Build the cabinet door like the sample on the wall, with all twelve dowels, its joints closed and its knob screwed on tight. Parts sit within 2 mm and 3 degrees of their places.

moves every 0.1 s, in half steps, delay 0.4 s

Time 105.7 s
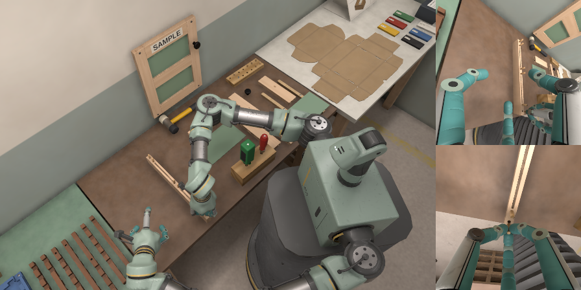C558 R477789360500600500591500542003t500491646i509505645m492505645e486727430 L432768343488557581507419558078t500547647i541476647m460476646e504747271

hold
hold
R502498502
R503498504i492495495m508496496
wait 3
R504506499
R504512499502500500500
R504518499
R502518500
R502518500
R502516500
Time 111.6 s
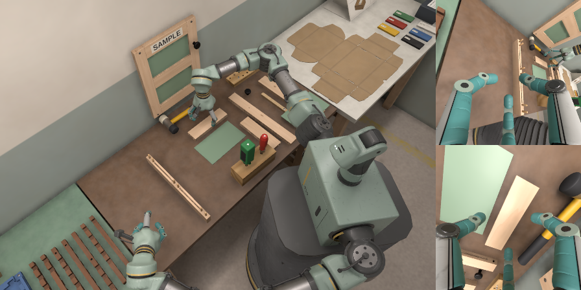C558 R476792474500600500434500575088t500448647i545526647m455526646e544730495 L432768344488557581507419558043t500530647i525485647m474485647e504747271

hold
hold
R502496498
hold
hold
hold
hold
R501496496
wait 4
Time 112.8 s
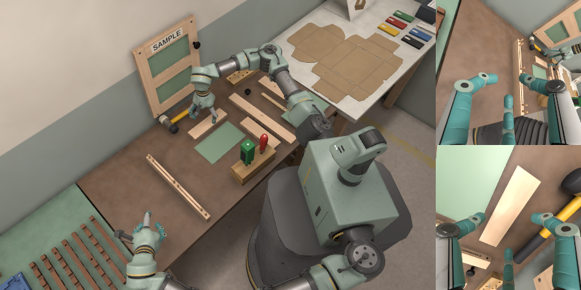C558 R476792475500600501432500573088t500448647i545526647m455526646e544730495 L432768343488557581507419558043t500530647i525485647m474485647e504747271

R502518498498500500500
R502540498
R502558498
R500560498
R500554498
R502544498t500504500i496498500m504498500
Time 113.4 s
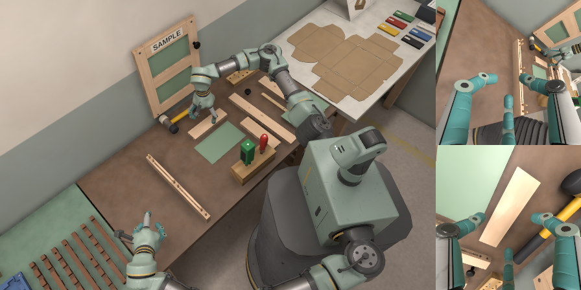C558 R476793475500600500432500573088t500448647i545526647m455526646e544730495 L432768343488557581507419558043t500530647i525485647m474485647e504747271

R502528500500498502500t500512500i490494500m510494500
Ri490494500m510494500
Rt500511500i491494500m510494500
Rt500505499i494496499m506496499
R504498497t500515496i483488495m516489495
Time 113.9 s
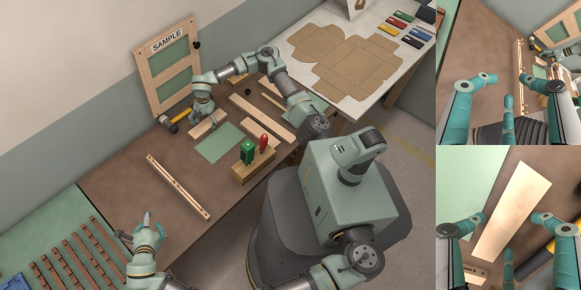C558 R476805475500600500432500573084t500450647i543525647m457525646e542732495 L432768343488557581507419558043t500530647i525485647m474485647e504747271

Rt500523493i473483489m527483489
Rt500524493i475483489
R502492498t500529491i477482489m523482489 L506496501501502504500
R501468496t500526493i489484495m511484495e495488497 L522490511495508519500
R503444492500502500500t500523495i496486498m504486498e500482498 L540482523489518538500
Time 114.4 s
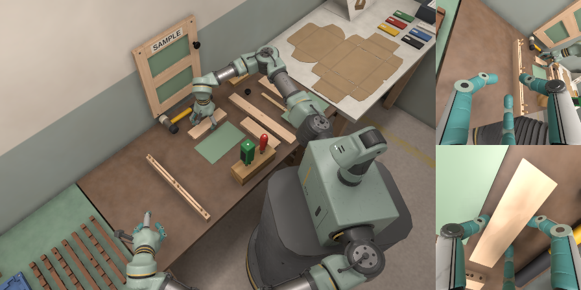C558 R476806475500600500431500572062t500457647i530521646m470521645e543733495 L432768343488557581507419558043t500530647i525485647m474485647e504747271

R503428479498506498500t500519496i503488500m497488500 L566470539480532561500
R507428465495516495500t500516497i507489501m493489501 L586464553473544581500
R508434442488536486500t500513497i510491501m490491501 L600456563467554594500
R507442420483556476500t500512498i507495501m493495501 L606454568463560598500
R508444398479574467500t500511498i507496501m493496501 L609454570459562599500
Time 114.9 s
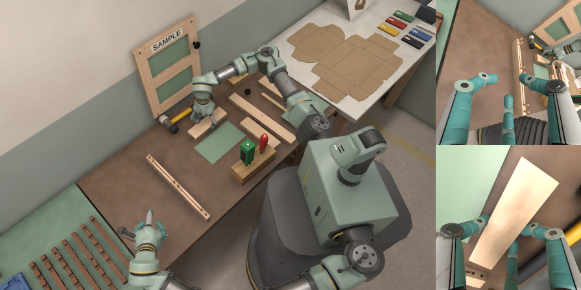C558 R476802474500600500431500573048t500456647i517520643m483520643e543731495 L435767346486558580520422560043t500530647i525485647m474485647e506748267

R509442380478582459500t500513498i502494500m498494500 L611454571457564597500
R512438369481586452500t500517497i496491498m504491498 L611454571453566595500
R515438365483586448500t500518496i495490497m505490497 L613454571448568592500
R515436363488584445500e431478457 L613454571446570590500
R515438363492582441500t500517497i497491498m503491498e435480457 L611454571443570587500
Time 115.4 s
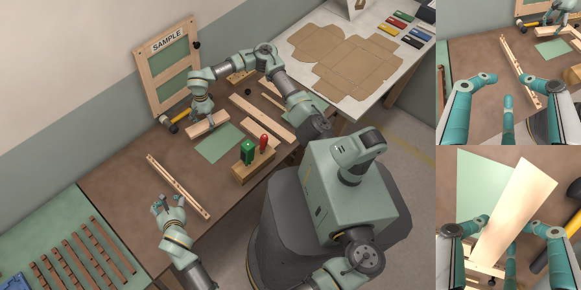C558 R477790461511599488458515590055t500455647i524521645m476521645e536726491 L454759358475565572578470555043t500530647i525485647m474485647e508741261

R513438363495580436500 L611456571441572585500
R513440363499578434500 L609456570439572581500
R514442369503572433500 L604458566440568573500
R513446377503564435500t500515497i498492499m502492499 L593462560442562565500
R510454402504550445500m501492499 L575470546453548551500
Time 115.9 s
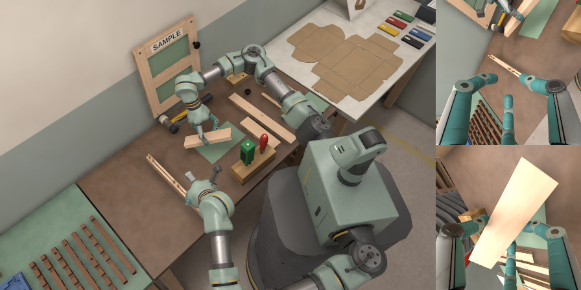C558 R480778433532588466522528594054t500456647i523520644m478520644e523722484 L475751373463570562591539510043t500530647i525485647m474485647e505720269

R508466426504536459500 L555478533465536537500
R506478455503522475500i499492499 L533486518
L517492508491510509500
hold
hold
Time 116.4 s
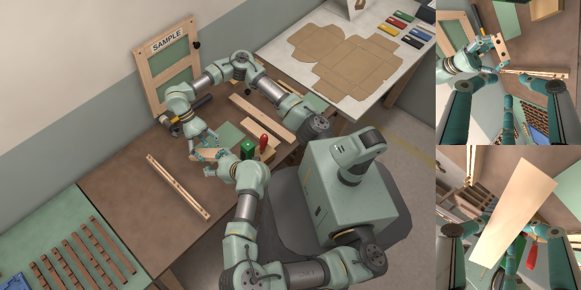C558 R483768409548572449568506573054t500456647i523520645m477520644e513722476 L492744385454573552558568455043t500530647i525485647m474485647e509695286

hold
hold
hold
hold
hold
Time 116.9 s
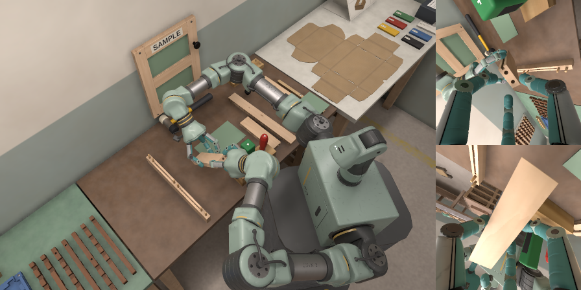C558 R483766405550568447573500568054t500456647i523520645m477520644e513723475 L495743387453573550550569447043t500530647i525485647m474485647e510692289

L495508509502494498500
L487520522503488495500
L482530529
L480534529501492496500
L481532525
L484526518t500495500i496502500m504502500
L489518512t500488500i490506500m510506500
Lt500488500i489506500m510506500
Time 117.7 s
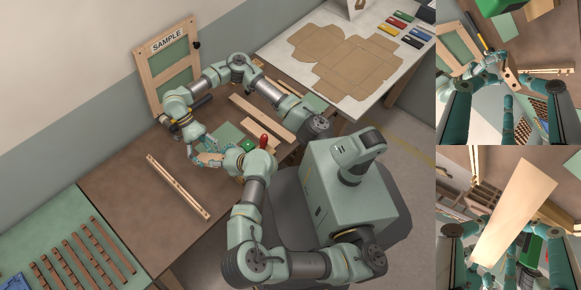C558 R483766405550568447573500569054t500456647i523520645m477520644e513723475 L492747390452573548554568451043t500530647i525485647m474485647e508695293

Li493505500
Lt500496497i495504496m506503496
Lt500487492i486510490m515510490
Rt500514497i498495498m500493499 Lt500479487i478515483m522515483
Rt500509498i503498500m495496501 Lt500478488i481514486m518514487
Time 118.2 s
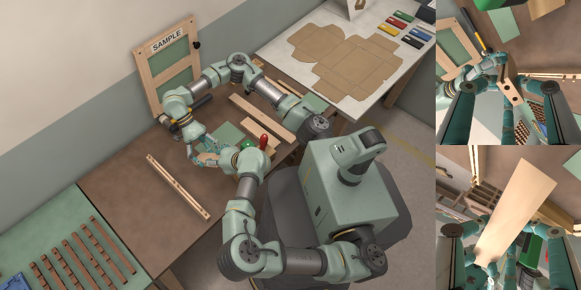C558 R483766405550568447573500569054t500456647i523520645m478520644e513723475 L490751393453574548555567451026t500522648i517489647m482489647e506698296

Rt500499499i513504501m486502502 Lt500475487i487515490m512514491
Rt500492500i520507502m480505502 Li491515493m508515493
Rt500492500i520507502m481507502 Lt500476488i492515493m507516493
Rt500493500i514503501m483505500 Li492516492
Rt500497500i506500500m493502500
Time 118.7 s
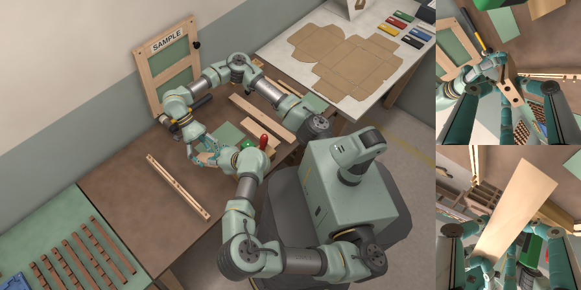C558 R483766405550568447573500569059t500456647i526522645m474522645e513723475 L490751393453574548555567451013t500521646i506491641m494491641e506698296

Rt500499500i502498500m498499500 Lt500475487i493517492m506517493
R502494500m502499500
R491480511 Li494517492m505517493
R477462525
R468452535 Lt500474486i496517493m504517493
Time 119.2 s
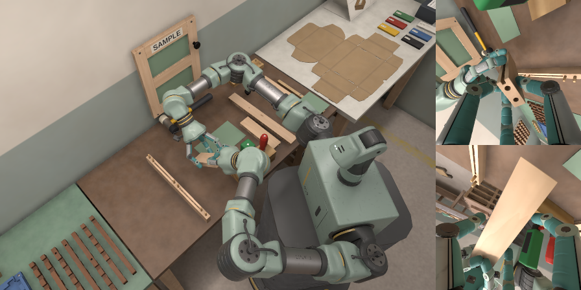C558 R483766405550568447573500569090t500447647i545527647m453527647e513723475 L490751393453574548555567451012t500522646i506492642m493492642e506698296

R469454537500502498500 L501494496502498498500
R482476527497512490500 L496482486504486485500i497518493m503518493
R498504512493524479500 L490468475506468469500
R518540498489538467500 L480454460505448451500t500473485i498518493m501518493
R532564485486544458500e531558536 L475446449503430437500
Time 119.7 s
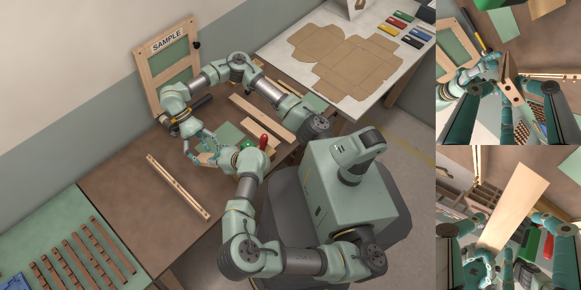C558 R479761409550568446573500568089t500447647i546526647m455526647e512720474 L490751393453574548555567451012t500522646i506492642m493492642e506698296

R536568481486542460500 L469446440502418431500i499518494m500518494
R532556481489532467500 L468452432498410430500
R520532487493520479500 L465464426495406434500e508484511
L463474420489402439500
L460484419484400446500
